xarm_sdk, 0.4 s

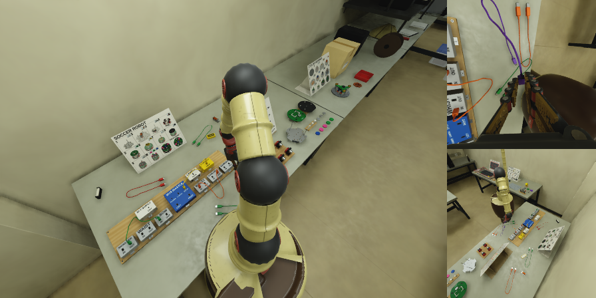R 311 -260 221, -46 8 -89, -89 -14 44, 15. Base. Camera 32 135 1084, 44 -42 -80, -69 -72 0
arm.set_servo_cartesian([311.0, -260.2, 221.0, 153.4, 7.6, -85.0])
arm.set_gripper_position(95)
base.move(0.0, 0.0, 0.0)

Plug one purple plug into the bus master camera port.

arm.set_servo_cartesian([298.0, -244.1, 284.8, 153.7, -16.4, -89.7])
arm.set_gripper_position(0)
base.move(0.1, -0.1, 0.0)
